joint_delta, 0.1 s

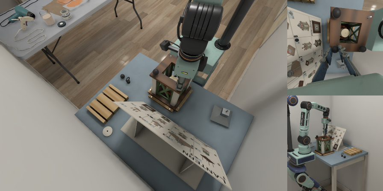R joints -3 4 15 107 -1 76 -90, 382 110 227, -10 -3 -99, -94 -32 10, 26. Torso joints 284. Base. Camera 692 203 698, -33 -33 -88, -63 78 -6

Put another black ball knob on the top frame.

R500501500502500497500490 B500500500
